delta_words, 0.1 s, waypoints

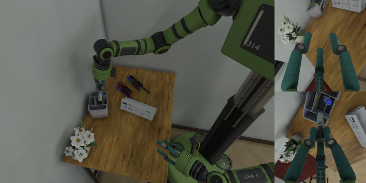R -187 575 567, -22 97 6, 51 6 86, 17. L 100 655 295, -69 24 68, 72 21 65, 42. Camera 799, -1 73 68, 100 1 0

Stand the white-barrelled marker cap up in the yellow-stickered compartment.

R left 10 down 60 away 10 ccw 1 close 17 L near 1 tipaway 0
